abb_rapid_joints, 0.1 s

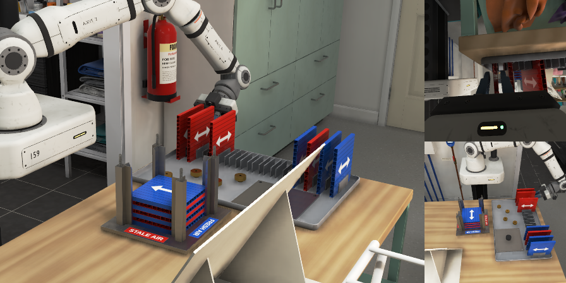R joints -63 67 72 -23 98 -17, 354 390 44, -1 -87 -50, 100 -1 -1, 23. Torso joints 599. Base. Camera 1181 -1059 643, -45 82 -35, 87 49 3
MoveAbsJ [-63.1,67.2,71.8,-22.7,97.9,-17.4], vmax, fine, tool0;
g_MoveTo 23.1;
Set_torso [599.2];
Set_base [0.0,0.0,0.0];

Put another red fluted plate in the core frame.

MoveAbsJ [-63.1,67.0,72.1,-22.8,97.4,-17.1], vmax, fine, tool0;
g_MoveTo 7.1;
Set_base [-0.1,0.0,0.0];
